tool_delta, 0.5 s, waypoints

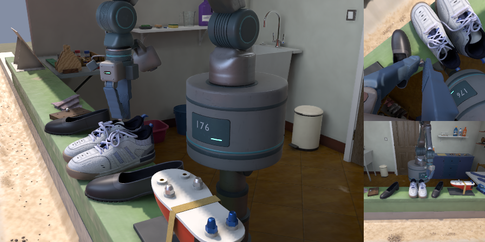R -157 292 902, 0 100 1, 35 -1 94, 12. Base. Camera 470, 0 33 95, 100 1 0

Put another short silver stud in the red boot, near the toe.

R380406488501499425498 B501500500
